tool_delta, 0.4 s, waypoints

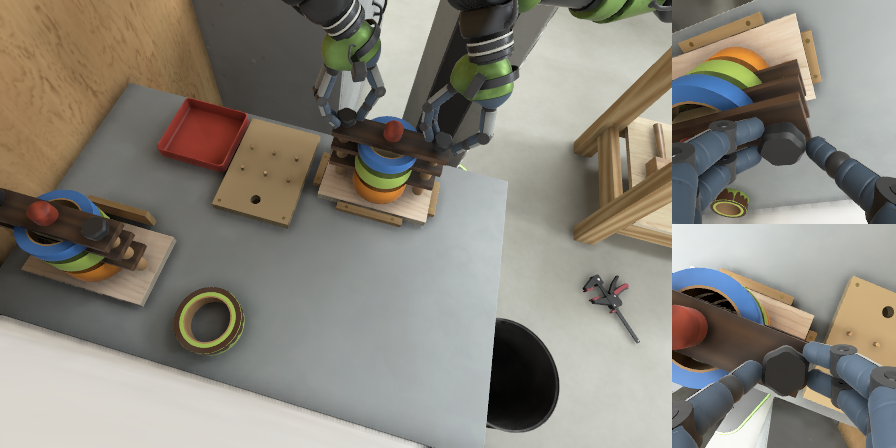R 50 508 447, 3 96 -27, -98 -3 -20, 30, tips 0 -25 145, 12 23 147, -12 23 147. L 216 507 401, -19 96 -20, 78 3 -62, 31, tips 0 25 145, 12 -23 146, -12 -24 147. Base. Camera 1521, 5 91 42, 100 -6 0

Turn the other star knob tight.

R501499500486499544480t500519493i500483495m500484495 L499501501512502544479t500485495i500510497m500512496 B500500500
